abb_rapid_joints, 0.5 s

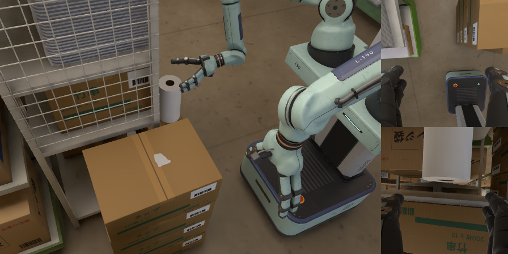R joints 52 69 -5 116 -8 -103 -77, 545 -500 639, 95 -16 -26, 16 99 0, 152, tips 0 -92 177, 15 90 178, -15 90 178. L joints -16 35 -18 95 -29 61 82, 613 235 904, 0 0 -100, 0 -100 0, 152, tips 0 92 177, 15 -91 178, -15 -91 178. Torso joints 449. Camera 1020 513 1633, -31 -55 -78, -91 41 7
T_ROB_R: MoveAbsJ [52.1,68.8,-5.0,115.5,-8.1,-103.0,-77.0], vmax, fine, tool0;
T_ROB_R: g_MoveTo 152.3;
T_ROB_R: Set_thumb [0.0,-91.8,176.7];
T_ROB_R: Set_index [15.2,90.2,178.2];
T_ROB_R: Set_middle [-15.2,90.2,178.2];
T_ROB_L: MoveAbsJ [-16.4,34.8,-18.3,95.2,-28.9,61.4,82.2], vmax, fine, tool0;
T_ROB_L: g_MoveTo 152.3;
T_ROB_L: Set_thumb [0.0,92.0,176.6];
T_ROB_L: Set_index [15.2,-90.6,178.0];
T_ROB_L: Set_middle [-15.2,-90.6,178.0];
Set_torso [449.4];

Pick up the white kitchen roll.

T_ROB_R: MoveAbsJ [50.3,78.1,-5.2,101.3,-8.3,-98.1,-75.5], vmax, fine, tool0;
T_ROB_R: g_MoveTo 131.3;
T_ROB_R: Set_thumb [0.0,-76.6,177.0];
T_ROB_R: Set_index [15.2,74.7,178.5];
T_ROB_R: Set_middle [-15.2,74.7,178.6];
